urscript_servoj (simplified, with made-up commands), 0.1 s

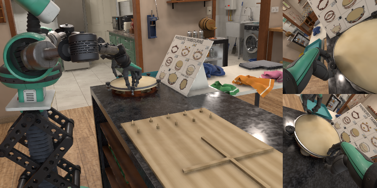R joints 109 47 -108 118 73 -44 32, 462 -39 69, 4 1 -100, 68 73 3, 34, tips 15 22 124, 24 71 125, 7 72 126, -10 41 61, -22 40 55. L joints 119 71 -119 135 52 -78 92, 437 240 70, 4 0 -100, -93 -37 -4, 35, tips 15 -22 124, 24 -72 126, 6 -72 125, -10 -41 61, -22 -40 55. Torso joints 279. Base. Camera 258 -1365 444, 18 94 -30, 98 -20 -6
right: servoj([1.9057, 0.8219, -1.8913, 2.0610, 1.2827, -0.7735, 0.5650])
right: rq_move(164)
right: set_thumb([0.015, 0.022, 0.124])
right: set_index([0.024, 0.071, 0.125])
right: set_middle([0.007, 0.072, 0.126])
right: set_ring([-0.010, 0.041, 0.061])
right: set_little([-0.022, 0.040, 0.055])
left: servoj([2.0808, 1.2379, -2.0742, 2.3637, 0.8989, -1.3661, 1.6029])
left: rq_move(163)
left: set_thumb([0.015, -0.022, 0.124])
left: set_index([0.024, -0.072, 0.126])
left: set_middle([0.006, -0.072, 0.125])
left: set_ring([-0.010, -0.041, 0.061])
left: set_little([-0.022, -0.040, 0.055])
set_torso([0.279])
set_base([0.000, 0.000, 0.0000])

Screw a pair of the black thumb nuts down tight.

right: servoj([1.8457, 0.8349, -1.8354, 1.9472, 1.6760, -0.7272, -0.0833])
right: rq_move(162)
right: set_index([0.024, 0.071, 0.126])
right: set_ring([-0.011, 0.041, 0.062])
right: set_little([-0.021, 0.038, 0.058])
left: servoj([2.0385, 1.0923, -2.0269, 2.3071, 0.9747, -1.5794, 1.9073])
left: rq_move(161)
left: set_ring([-0.010, -0.041, 0.063])
left: set_little([-0.022, -0.040, 0.057])
set_base([0.000, 0.000, -0.0002])
